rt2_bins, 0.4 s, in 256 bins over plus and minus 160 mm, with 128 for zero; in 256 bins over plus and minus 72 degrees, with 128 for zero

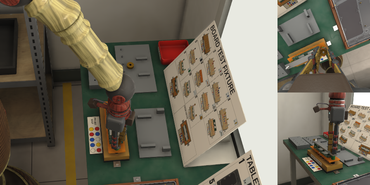R 429 -355 105, 0 1 -100, -80 -60 0, 25. Camera -51 -949 1386, 41 44 -80, 79 -61 7

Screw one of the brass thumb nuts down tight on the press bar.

0 128 128 128 128 129 49 255
